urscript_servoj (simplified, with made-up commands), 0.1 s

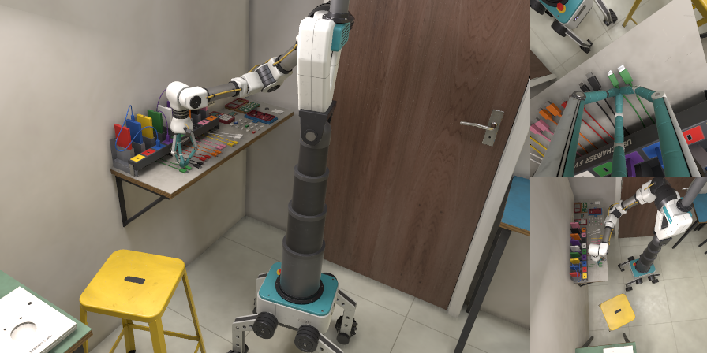R joints 42 21 -69 93 46 -91 46, 523 -36 838, 0 0 -100, 96 29 0, 0, tips 0 -4 200, 8 4 201, -5 4 200. Torso joints 521. Base. Camera -278 1327 1737, 27 -81 -52, -94 -34 4
servoj([0.7368, 0.3619, -1.2064, 1.6151, 0.8032, -1.5944, 0.7979])
rq_move(255)
set_thumb([0.000, -0.004, 0.200])
set_index([0.008, 0.004, 0.201])
set_middle([-0.005, 0.004, 0.200])
set_torso([0.521])
set_base([0.000, 0.000, 0.0000])

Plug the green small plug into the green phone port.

servoj([0.7356, 0.3715, -1.1999, 1.6536, 0.8067, -1.6202, 0.8147])
set_thumb([0.000, 0.004, 0.197])
set_index([-0.002, -0.001, 0.198])
set_middle([0.003, -0.002, 0.197])
set_base([0.000, 0.000, -0.0003])
